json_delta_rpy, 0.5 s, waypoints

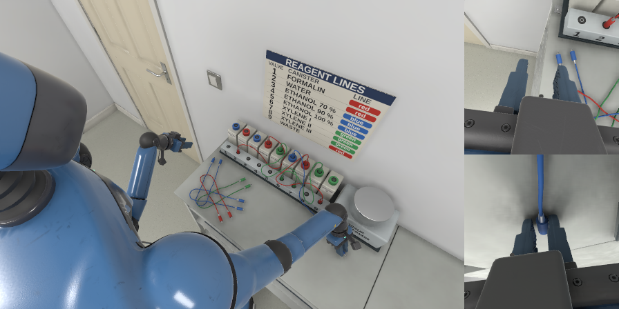R 527 -461 17, -13 -45 -88, 96 -27 0, 18. L 467 328 205, 67 0 -74, 0 -100 0, 34. Base. Camera 106 -301 1065, 41 39 -82, 62 -78 -6

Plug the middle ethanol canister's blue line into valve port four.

{"right": {"position": {"x": 1.9, "y": 4.1, "z": -2.0}, "rotation": {"roll": 0.0, "pitch": -0.3, "yaw": 0.3}, "grip": 0.00}, "left": {"position": {"x": -0.1, "y": -0.3, "z": -0.2}, "rotation": {"roll": 0.1, "pitch": 0.7, "yaw": -0.1}}, "base": {"forward": 0.4, "left": 0.0, "turn_left": 0.0}}
